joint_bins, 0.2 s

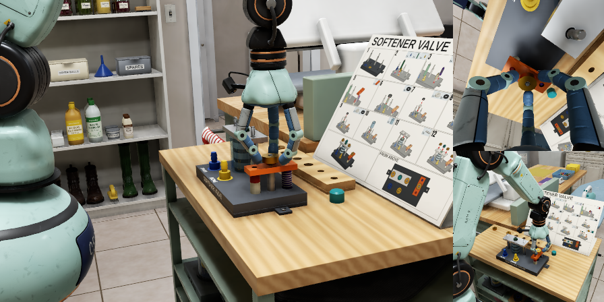R joints 6 15 118 1 39 -15, 400 -41 90, 0 0 -100, 99 14 0, 35, tips 0 -25 147, 22 13 146, -22 13 147. Torso joints 286. Base. Camera 174 -890 340, 16 95 -26, 98 -19 -5

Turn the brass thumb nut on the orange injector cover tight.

128 128 128 128 128 40 63 128 128 128 128 128 128 128 128 128 128 128 128 128
